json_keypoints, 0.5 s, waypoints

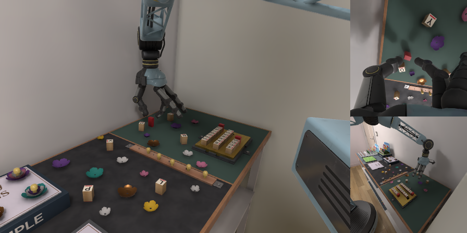R 741 526 65, -2 -5 -100, -23 -97 6, 30, tips 0 -27 176, 30 125 157, 0 26 178, -30 124 157. Base. Camera -102 374 394, 93 6 -37, 9 -99 6
{"arm": {"points": [742.8, 532.2, 184.4, 746.6, 549.9, 63.2, 735.1, 501.8, 65.9], "thumb": [0.0, -27.3, 175.6], "index": [30.3, 124.6, 156.7], "middle": [0.0, 25.6, 178.1], "ring": [-30.3, 124.5, 157.0]}, "base": [0.0, 0.0, 0.000]}

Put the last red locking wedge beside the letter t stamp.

{"arm": {"points": [743.4, 532.1, 167.3, 747.4, 549.8, 46.1, 735.8, 501.8, 48.8], "thumb": [0.0, -27.8, 175.6], "index": [30.3, 123.9, 157.5], "middle": [0.0, 24.2, 178.1], "ring": [-30.3, 124.3, 157.1]}}
